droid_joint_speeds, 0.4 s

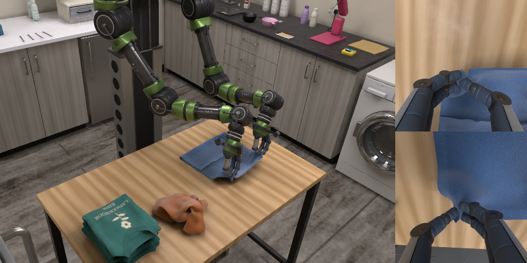R joints -25 31 71 -42 -102 -82, 638 -44 883, 13 2 -99, -19 98 -1, 0, tips 0 -13 146, 12 4 146, -12 5 147. L joints 0 20 87 -141 95 -80, 621 153 881, 13 1 -99, 8 -100 0, 0, tips 0 6 141, 12 -7 144, -12 -7 143. Torso joints 637. Base. Camera 1392 -951 1851, -61 57 -56, 66 75 5

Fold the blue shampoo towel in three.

[-0.14, -0.41, 0.84, -0.20, -0.11, 0.00, 1.00, 0.000, 0.000, 0.000, 0.000, 0.000, 0.000, 0.000, 0.000, 0.000, -0.02, -0.39, 0.75, -0.02, -0.01, 0.00, 1.00, 0.000, 0.000, 0.000, 0.000, 0.003, -0.001, 0.000, 0.000, 0.000, 0.000, 0.000, 0.000, 0.000]
